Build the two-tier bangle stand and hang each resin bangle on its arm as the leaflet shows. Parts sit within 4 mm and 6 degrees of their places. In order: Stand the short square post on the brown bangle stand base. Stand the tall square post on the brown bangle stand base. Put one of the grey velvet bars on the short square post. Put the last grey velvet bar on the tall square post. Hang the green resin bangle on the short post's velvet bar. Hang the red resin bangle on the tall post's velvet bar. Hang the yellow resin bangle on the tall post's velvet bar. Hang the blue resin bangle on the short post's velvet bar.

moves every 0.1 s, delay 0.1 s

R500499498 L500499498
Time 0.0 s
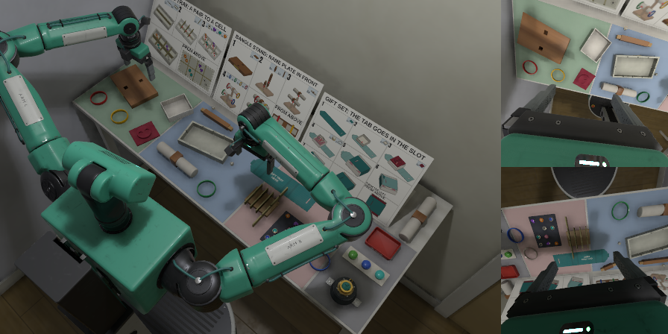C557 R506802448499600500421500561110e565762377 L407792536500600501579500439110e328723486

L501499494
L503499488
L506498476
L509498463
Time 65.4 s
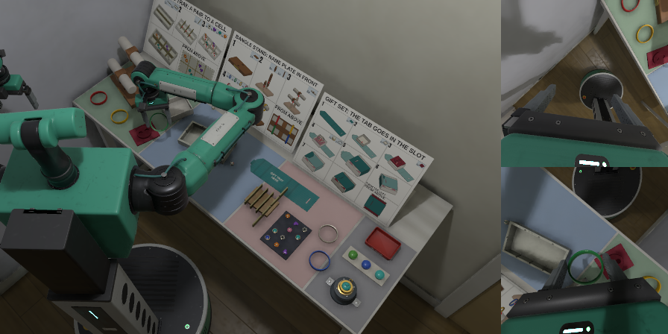C557 R417834513509598482401506486070e499784490 L311791497500600501600500497110e246713434

R464487544516488498500
R464487544516488498500
R464487544516489497500
R464487545516489497500
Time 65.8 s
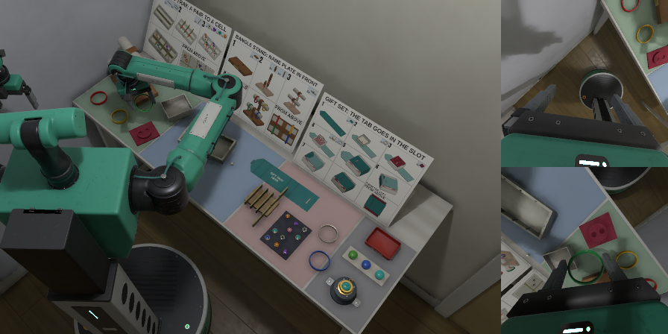C557 R402829532514599505405515472070e482778499 L311791497500600501600500497110e246713434

R464488545516488497500
R464489545516488497500
R464491545516488497500
R464493546516488498500
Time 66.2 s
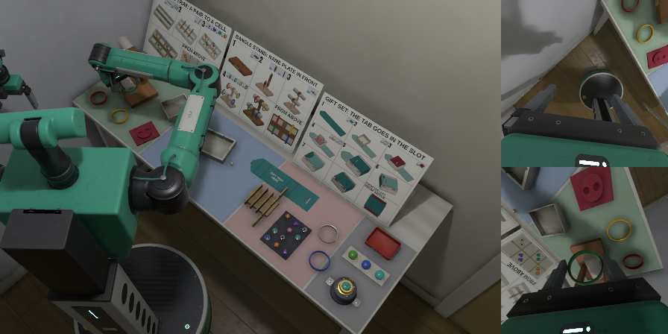C557 R386825551517594529412528462070e465772504 L311791497500600501600500497110e246713434

R464495547516488498500
R465497547516488498500
R465498547516488497500
R465499547515488497500
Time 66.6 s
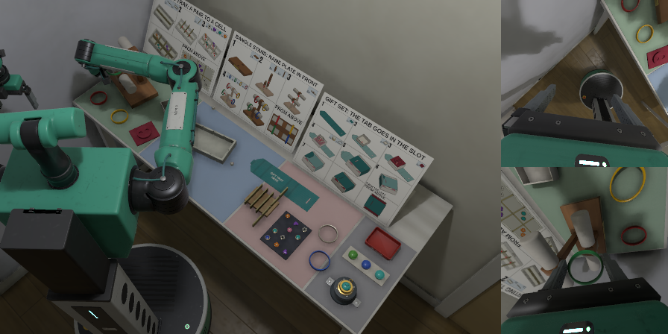C557 R371822571514584552421541455070e449770506 L311791497500600501600500497110e246713434

R467500545515489498500
R474504540513490499500
R482508534510492499500
R491510523
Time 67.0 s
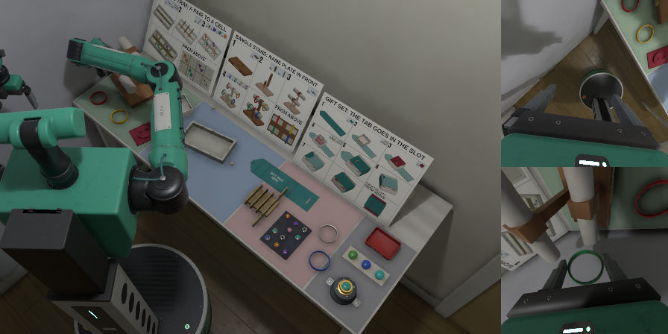C557 R358822590509572569430554453070e433772505 L311792497500600501600500497110e246713434

R498509513503498500500
hold
R502502500
hold
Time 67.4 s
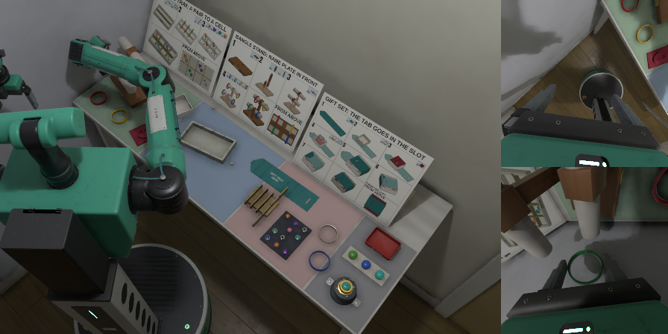C557 R355826597506568573433557453070e428775504 L311791497500600501600500497110e246713434

hold
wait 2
R502499498
hold
R502499498
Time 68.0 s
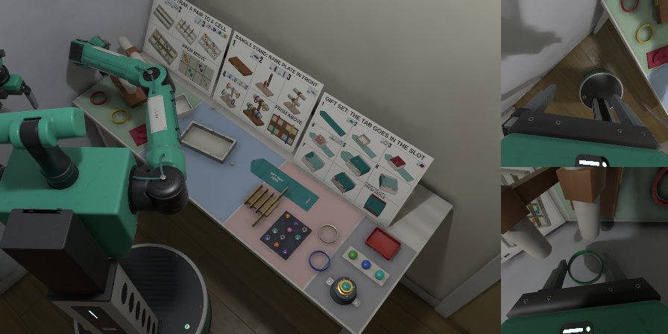C557 R355826597506568573432557453070e428775504 L311791497500600501600500497110e246713434

hold
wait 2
R502502500
R504506502500501500500
R505512503
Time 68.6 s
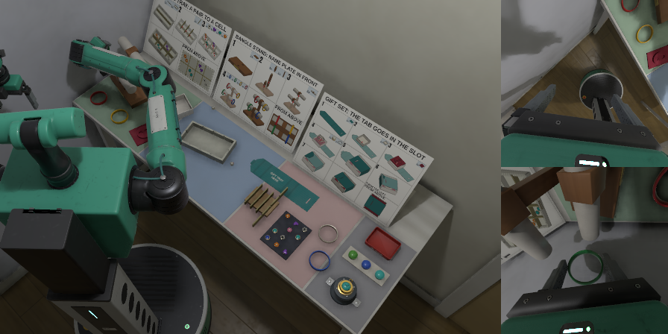C557 R356827597506568573432557453070e428775504 L311791497500600501600500497110e246713434

R506517504
R506520504
R506521502
R505519501
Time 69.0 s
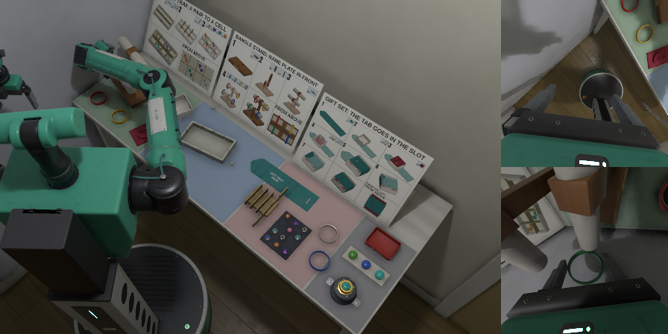C557 R358833599507568573432557454070e428779504 L311791497500600501600500497110e246713434

R505516501
R504513499
R505511496
R508506492
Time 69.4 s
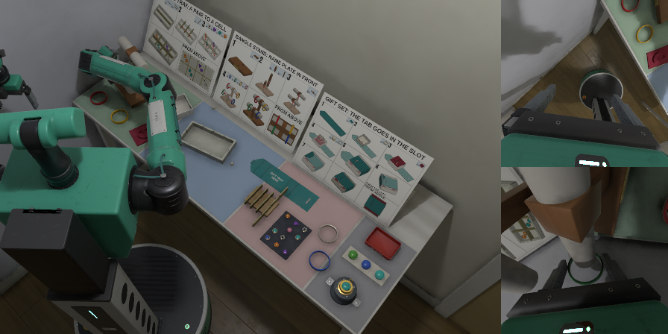C557 R359841600507568573432557454070e428783504 L311791497500600501600500497110e246713434

R511502486e516502503
R515498481e523499504
R516499477e525500504
R515501479
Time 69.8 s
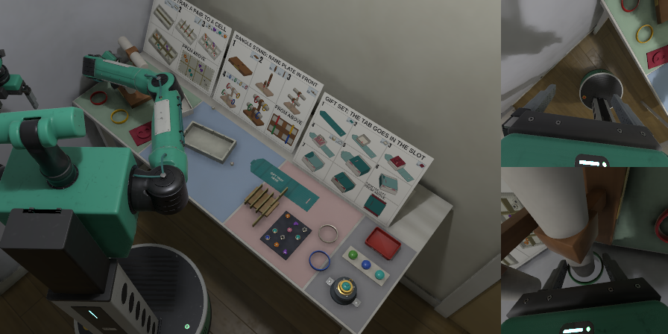C557 R363843595507568573432557454070e435783505 L311791497500600501600500497110e246713434

R512503483
R507502491
R504503496500501500519
hold
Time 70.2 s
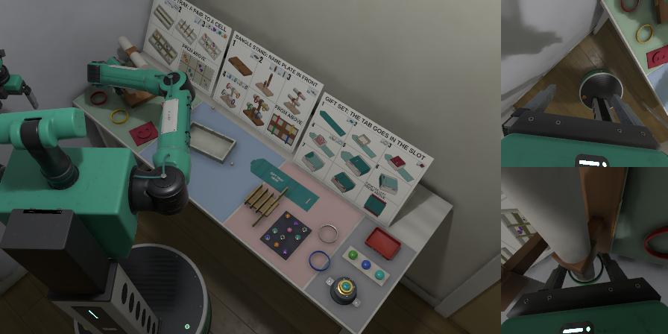C557 R367844589507568573432557454070e443783505 L311791497500600501600500497110e246714433

hold
hold
hold
hold
hold
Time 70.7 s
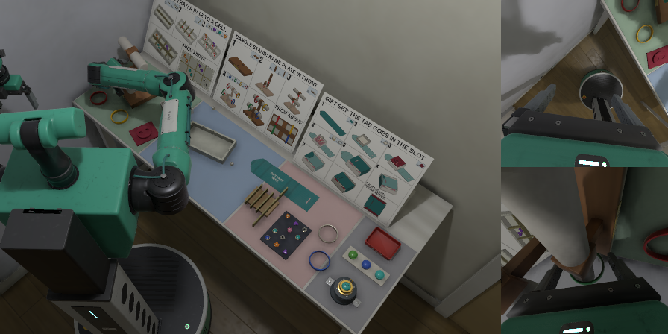C557 R367845588508568573432557454089e443783505 L311791497500600501600500497110e246714433

hold
R500498499
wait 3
R501495494
R500489488
R498482481
R496478476500501502500
